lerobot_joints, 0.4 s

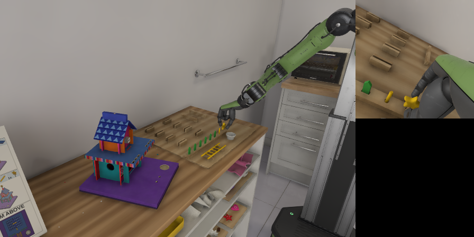R joints -9 42 99 -89 104, 371 -507 932, 13 -7 -99, -8 -99 6, 11, tips 15 28 124, 15 65 125, 6 43 75, -10 40 66. Torso joints 865. Base. Camera 1406 -10 1439, -74 -55 -39, -61 79 3
{"j1.pos": -9.4, "j2.pos": 41.8, "j3.pos": 98.6, "j4.pos": -88.6, "j5.pos": 104.4, "grip.pos": 11, "thumb_x.pos": 14.9, "thumb_y.pos": 28.5, "thumb_z.pos": 124.4, "index_x.pos": 15.0, "index_y.pos": 64.8, "index_z.pos": 125.2, "middle_x.pos": 6.4, "middle_y.pos": 43.3, "middle_z.pos": 74.7, "ring_x.pos": -9.7, "ring_y.pos": 40.4, "ring_z.pos": 66.3, "t1.pos": 864.7, "forward.pos": 0.0, "left.pos": 0.0, "turn_left.pos": 0.0}

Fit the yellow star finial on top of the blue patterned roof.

{"j1.pos": -9.4, "j2.pos": 41.8, "j3.pos": 98.4, "j4.pos": -88.4, "j5.pos": 104.3, "grip.pos": 4, "thumb_x.pos": 14.9, "thumb_y.pos": 34.0, "thumb_z.pos": 124.4, "index_x.pos": 15.0, "index_y.pos": 61.3, "index_z.pos": 125.1, "middle_x.pos": 6.3, "middle_y.pos": 43.2, "middle_z.pos": 74.6, "ring_x.pos": -9.9, "ring_y.pos": 39.9, "ring_z.pos": 66.2, "t1.pos": 865.5, "forward.pos": 0.0, "left.pos": 0.0, "turn_left.pos": 0.0}
